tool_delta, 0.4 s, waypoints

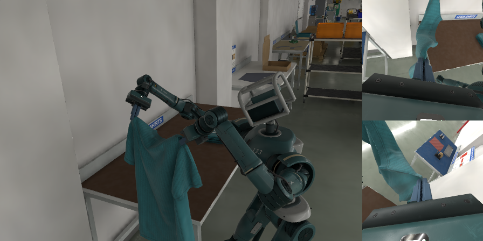R -241 492 1313, -22 60 -77, -80 -56 -22, 3. L -14 498 1050, -53 65 54, 74 5 67, 3. Base. Camera 1829, -2 37 93, 100 5 0

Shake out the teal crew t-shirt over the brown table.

R459478531503497491497 L469514547504492497502 B500500500
